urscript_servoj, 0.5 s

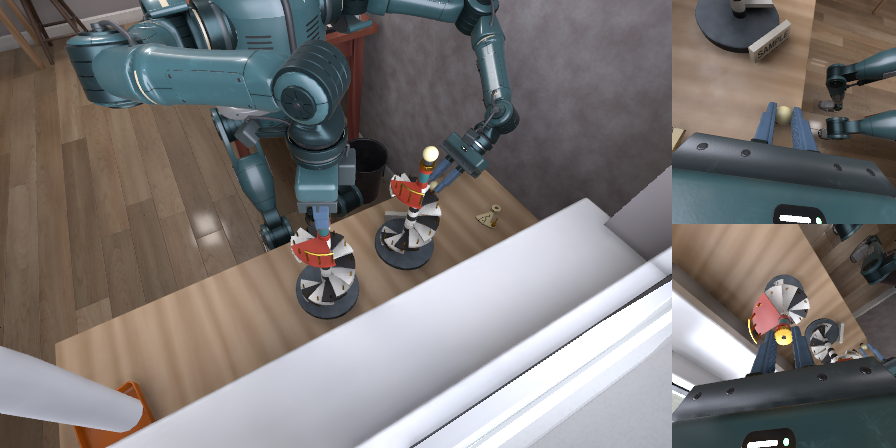R joints 113 23 -100 61 -72 99 160, 568 -170 275, 1 0 -100, -84 54 0, 22. L joints 77 56 -98 85 -48 58 -85, 479 201 26, -5 -70 -71, -100 7 0, 22. Torso joints 302. Base. Camera 833 -307 677, -49 29 -82, 53 85 -1
servoj([1.9646, 0.4070, -1.7410, 1.0601, -1.2526, 1.7333, 2.7903]) # right
rq_move(204) # right
servoj([1.3496, 0.9751, -1.7120, 1.4836, -0.8318, 1.0102, -1.4902]) # left
rq_move(205) # left
set_torso([0.302])
set_base([0.000, 0.000, 0.0000])

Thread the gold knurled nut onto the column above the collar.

servoj([1.9650, 0.4112, -1.7449, 1.0683, -1.2513, 1.7289, 2.8364]) # right
rq_move(181) # right
rq_move(255) # left
set_base([0.000, 0.000, -0.0001])
